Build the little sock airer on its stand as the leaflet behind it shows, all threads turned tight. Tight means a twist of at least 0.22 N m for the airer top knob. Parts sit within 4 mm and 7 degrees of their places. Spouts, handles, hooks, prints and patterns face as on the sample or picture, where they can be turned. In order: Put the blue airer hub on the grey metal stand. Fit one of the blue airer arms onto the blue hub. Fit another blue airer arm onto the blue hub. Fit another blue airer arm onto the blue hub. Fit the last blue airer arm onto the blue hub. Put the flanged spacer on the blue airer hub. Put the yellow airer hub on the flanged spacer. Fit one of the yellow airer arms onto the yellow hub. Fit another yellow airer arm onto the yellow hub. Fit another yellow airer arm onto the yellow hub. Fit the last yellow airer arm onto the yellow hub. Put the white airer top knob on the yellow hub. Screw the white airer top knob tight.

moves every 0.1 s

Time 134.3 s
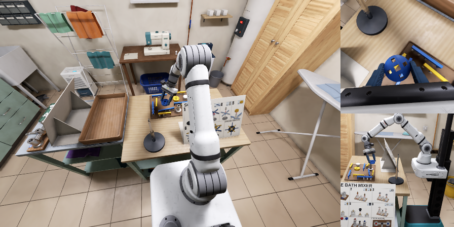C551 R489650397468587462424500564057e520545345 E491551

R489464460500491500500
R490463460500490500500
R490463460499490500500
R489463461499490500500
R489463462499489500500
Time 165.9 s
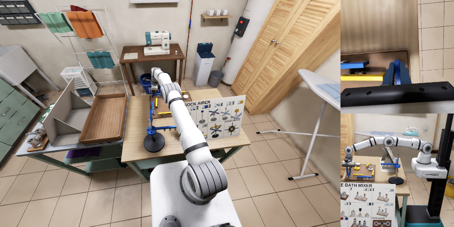C551 R460677449480598496485501599011e501597366 E491551

R499474492500486500500
R498477486500482500500
R497479482500481500500
R496480477500480500500
R496483475499480500500
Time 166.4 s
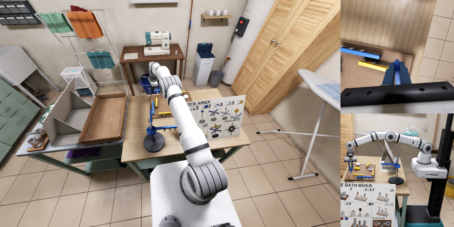C551 R459665442482598491456500590011e500584362 E491551

R496486473499480500500
R496488472500480500500
R496488472500480499500
R497489472500480499500
R497490472500480500500
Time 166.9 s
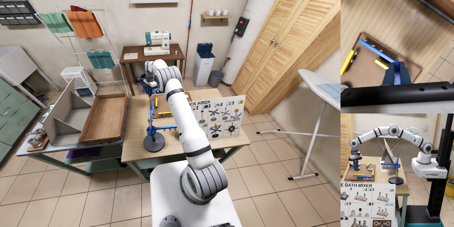C551 R457659428486598485427501568011e498570356 E491551

R497490472500481500500
R497490472500481500500
R497491471499480500500
R497492471499480500500
R498492472500480499500
